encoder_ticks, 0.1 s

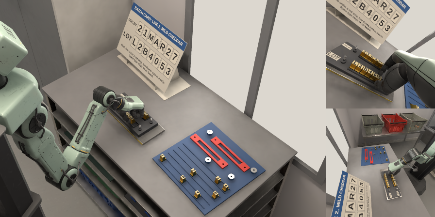R joints 8 4 124 -14 -92 17, 554 -98 847, 1 -2 -100, 87 -49 2, 10, tips 20 36 149, 21 76 150, 8 53 80, -13 49 72. Torso joints 587. Camera -517 -743 2249, 62 28 -73, 42 -91 0
2139,2092,3454,1893,1005,2237,10,20,36,149,21,76,150,8,53,80,-13,49,72,587

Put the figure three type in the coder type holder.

2150,2107,3476,1899,972,2221,9,20,36,148,21,76,149,8,52,86,-13,48,78,587
